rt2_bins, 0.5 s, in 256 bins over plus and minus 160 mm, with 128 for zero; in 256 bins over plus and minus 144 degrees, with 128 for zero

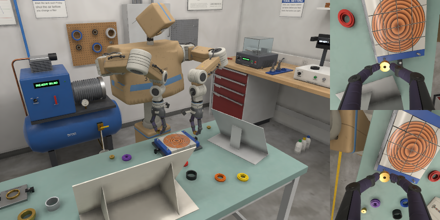R 227 -104 100, 0 0 -100, 98 18 0, 20, tips 0 -19 146, 0 17 146. L 358 48 100, -1 0 -100, -96 27 0, 20, tips 0 18 145, 0 -18 146. Base. Camera 1143 -739 728, -73 54 -41, 60 80 -1

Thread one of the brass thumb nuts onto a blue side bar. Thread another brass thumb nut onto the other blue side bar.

0 129 121 121 128 128 128 243 128 128 128 128 128 128 130 135 119 128 128 128 244 128 128 128 128 128 128 128 128 128
